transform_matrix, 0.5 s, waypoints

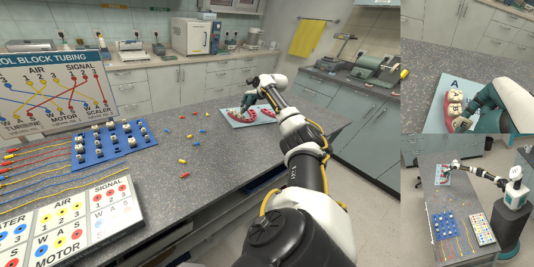R 421 -764 976, 18 19 -97, 74 -67 0, 5, tips 15 32 124, 16 58 125, 7 46 63, -10 42 56, -22 42 51. Base. Head -46 35. Camera 97 -70 1385, 51 -58 -63, -71 -70 6
matrix: 0.645 0.744 0.175 0.421 0.718 -0.668 0.193 -0.764 0.261 0.001 -0.965 0.976; gripper: 0.005; thumb: 0.015 0.032 0.124; index: 0.016 0.058 0.125; middle: 0.007 0.046 0.063; ring: -0.010 0.042 0.056; little: -0.022 0.042 0.051
base: 0.000 0.000 0.000
head: -0.799 0.618

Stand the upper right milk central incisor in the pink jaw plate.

matrix: 0.670 0.722 0.174 0.389 0.698 -0.692 0.183 -0.796 0.253 -0.001 -0.968 0.972; gripper: 0.000; thumb: 0.016 0.047 0.119; index: 0.018 0.044 0.120; middle: 0.007 0.044 0.064; little: -0.022 0.041 0.052
base: 0.000 0.000 -0.001
head: -0.786 0.613
